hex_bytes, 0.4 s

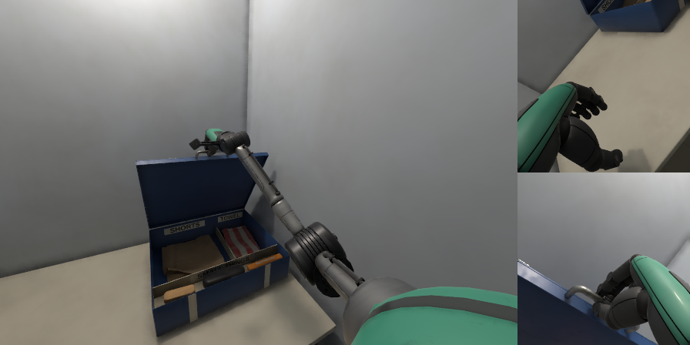R -179 136 704, -35 70 62, -35 -72 60, 0, tips 16 36 124, 21 49 124, 4 50 123, -13 51 121, -28 50 109. L -480 523 99, -2 99 13, 13 13 -98, 62, tips 15 -8 124, 21 -85 126, 4 -86 125, -13 -86 122, -28 -88 109. Base. Head -42 14. Camera 657, 1 29 96, 100 -4 0

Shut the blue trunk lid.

8138128187F67FD7EFFEF8008008008008008008008008008008008008008008008008008008008008005928008008008008008008008008008008008008008008007E680A7F4800800
